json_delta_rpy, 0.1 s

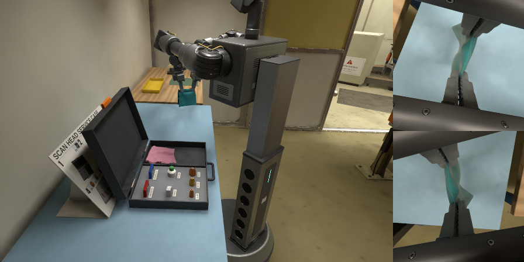R 531 -93 175, 8 15 -99, 88 -47 -1, 3. L 570 -25 175, -8 -14 -99, -88 47 1, 4. Base. Camera -613 982 697, 63 -62 -47, -69 -73 3

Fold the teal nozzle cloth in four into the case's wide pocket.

{"right": {"grip": 0.00}, "left": {"grip": 0.00}, "base": {"forward": -5.9, "left": -0.1, "turn_left": 2.7}}
